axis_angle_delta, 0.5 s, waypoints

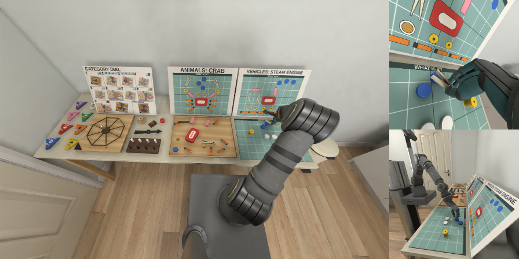R 506 -298 65, 0 1 -100, 73 -68 -1, 10, tips 12 29 104, 17 52 105, 3 52 105. Base. Camera 10 161 700, 56 2 -83, 4 -100 0

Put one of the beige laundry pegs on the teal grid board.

position: 1.2 -8.5 -1.8; rotation: -0.05 0.02 -1.00 19.6; gripper: 0.0; thumb: 0.2 1.4 -0.5; index: 0.0 -0.9 -0.3; middle: 0.0 -0.4 -0.2
